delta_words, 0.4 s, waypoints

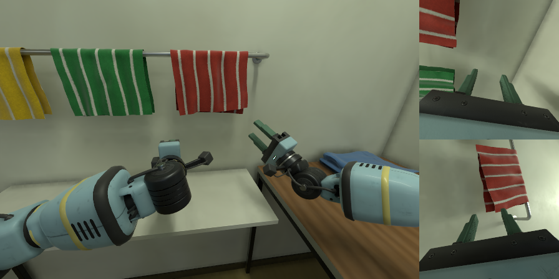R 149 172 503, -54 -44 72, 8 -88 -48, 51. L -111 221 446, -18 15 97, 4 99 -14, 51. Base. Head 0 22. Camera 416, 0 37 93, 100 0 0

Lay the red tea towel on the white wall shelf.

R left 11 away 10 tipaway 6 cw 2 tipleft 2 close 1 L right 13 up 7 away 17 tipaway 16 tipright 1 B500500500 E501500
